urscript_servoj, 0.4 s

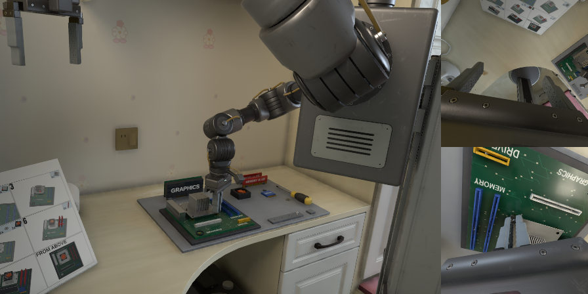R joints 58 36 -87 92 -73 -26 144, 457 -260 812, 0 0 -100, 4 100 0, 8. L joints 138 25 -133 84 -78 44 137, 556 310 1306, 0 0 -100, 0 -100 0, 110. Torso joints 849. Base. Camera 9 787 1351, 38 -88 -27, -91 -41 7
servoj([1.0124, 0.6239, -1.5259, 1.6002, -1.2796, -0.4529, 2.5103]) # right
rq_move(237) # right
servoj([2.4158, 0.4365, -2.3262, 1.4665, -1.3558, 0.7727, 2.3898]) # left
rq_move(0) # left
set_torso([0.849])
set_base([0.000, 0.000, 0.0000])

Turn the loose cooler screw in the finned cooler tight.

servoj([0.9728, 0.6215, -1.4561, 1.5884, -1.3172, -0.4788, 2.9662]) # right
rq_move(244) # right
servoj([2.4143, 0.4365, -2.3260, 1.4667, -1.3548, 0.7715, 2.3909]) # left
set_base([0.000, 0.000, 0.0001])
